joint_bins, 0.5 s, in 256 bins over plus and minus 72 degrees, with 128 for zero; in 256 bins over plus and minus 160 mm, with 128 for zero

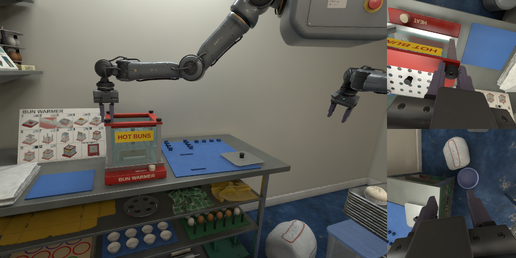R joints -32 17 -18 137 29 -82 41, 295 -226 319, 34 0 -94, -67 -70 -24, 56. L joints 0 36 89 56 29 -92 92, 8 825 286, 0 0 -100, -50 87 0, 25. Torso joints 774. Base. Camera -813 348 482, 96 12 -25, 14 -99 5

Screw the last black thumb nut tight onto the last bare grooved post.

128 128 128 128 128 128 128 153 126 125 133 133 95 126 82 51 128 128 128 128
